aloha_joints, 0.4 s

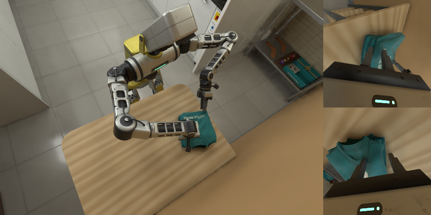R joints 107 28 -111 93 -75 65 -90, 490 -68 892, 11 19 -98, -49 -85 -22, 63. L joints 102 64 -112 139 -135 51 152, 414 140 896, 61 -36 -71, 61 -36 71, 26. Torso joints 326. Base. Camera 499 -403 1768, -25 34 -91, 61 78 12
[1.772, 1.121, -1.952, 2.432, -2.352, 0.882, 2.652, 0.23, 1.873, 0.482, -1.933, 1.617, -1.309, 1.130, -1.563, 0.58, 0.326, 0.000, 0.000, 0.000]

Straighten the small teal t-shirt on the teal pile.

[1.819, 1.141, -1.947, 2.423, -2.227, 0.888, 2.666, 0.26, 1.868, 0.480, -1.936, 1.617, -1.314, 1.124, -1.562, 0.57, 0.329, 0.000, 0.000, 0.000]
